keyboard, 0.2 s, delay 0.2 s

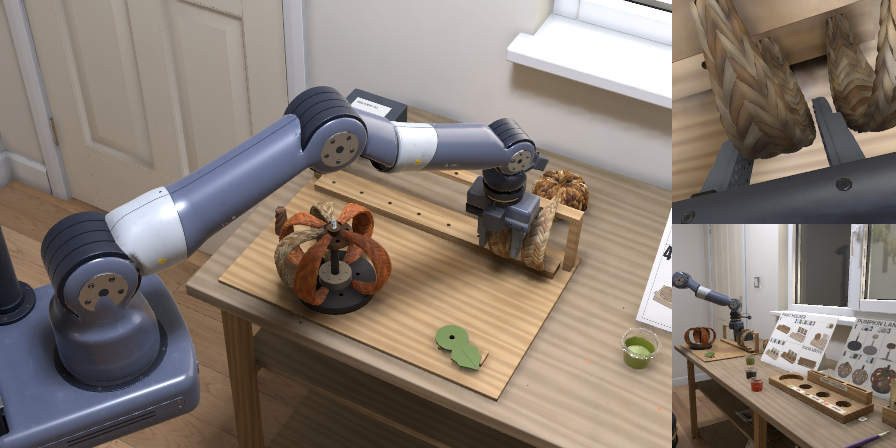R 253 1296 1344, 4 100 6, 86 0 -51, 47. Base. Camera 2115, -1 68 73, 100 2 0

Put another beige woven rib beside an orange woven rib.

> x17
